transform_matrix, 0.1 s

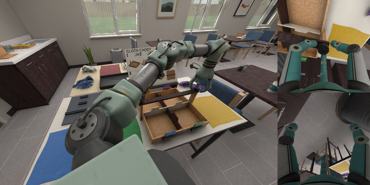R 335 -407 241, 0 0 -100, 0 100 0, 142, tips 0 -82 147, 71 41 147, -71 41 147. L 645 280 179, 0 0 -100, 88 47 0, 43, tips 0 30 146, 25 -15 146, -25 -15 146. Base. Head 58 40. Camera 71 71 548, 40 65 -64, 85 -53 0
right matrix: -1.000 0.000 -0.002 0.335 0.000 1.000 0.002 -0.407 0.002 0.002 -1.000 0.241; gripper: 0.142; thumb: 0.000 -0.082 0.147; index: 0.071 0.041 0.147; middle: -0.071 0.041 0.147
left matrix: -0.472 0.882 -0.004 0.645 0.882 0.472 0.004 0.280 0.006 -0.001 -1.000 0.179; gripper: 0.043; thumb: 0.000 0.030 0.146; index: 0.025 -0.015 0.146; middle: -0.025 -0.015 0.146
base: 0.000 0.000 0.000
head: 1.012 0.699

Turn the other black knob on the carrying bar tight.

right matrix: -1.000 0.000 -0.001 0.335 0.000 1.000 0.002 -0.408 0.001 0.002 -1.000 0.241
left matrix: -0.902 0.432 -0.007 0.643 0.432 0.902 0.002 0.280 0.007 -0.001 -1.000 0.179; index: 0.026 -0.015 0.147
